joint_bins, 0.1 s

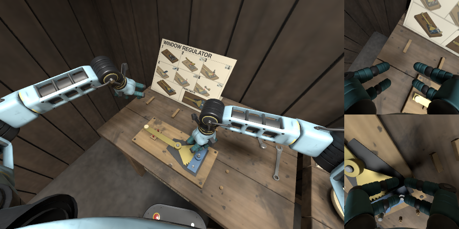R joints 73 31 -89 108 -107 86 -47, 401 -63 841, 0 0 -100, 56 -83 0, 7, tips 19 -12 109, 19 12 109, -19 11 108, -19 -11 108. L joints 69 63 -69 109 -118 72 -39, 561 268 946, 49 -4 -87, 6 -99 8, 40, tips 19 28 112, 19 -28 112, -19 -28 112, -19 28 112. Torso joints 674. Base. Camera 128 14 1369, 62 10 -77, 17 -99 0

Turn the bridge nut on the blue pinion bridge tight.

125 130 132 129 126 131 172 17 128 128 128 128 128 128 128 128 128 128 128 128 128 128 128 128 128 128 128 91 128 128 128 128 128 128 128 128 128 128 128 128 128 128 128 128
